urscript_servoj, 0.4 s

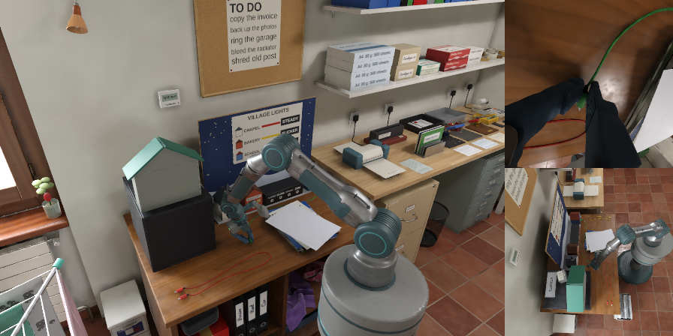R joints -40 56 92 -26 45 -130, 501 289 27, 6 -35 -93, 16 -92 36, 10. Torso joints 191. Base. Camera -660 641 1106, 82 -26 -50, -31 -95 -1
servoj([-0.6896, 0.9794, 1.6125, -0.4519, 0.7874, -2.2643])
rq_move(228)
set_torso([0.191])
set_base([0.000, 0.000, 0.0000])

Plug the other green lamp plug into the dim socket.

servoj([-0.6182, 1.0273, 1.4276, -0.2009, 1.0163, -1.9467])
rq_move(236)
set_base([0.000, 0.000, 0.0003])
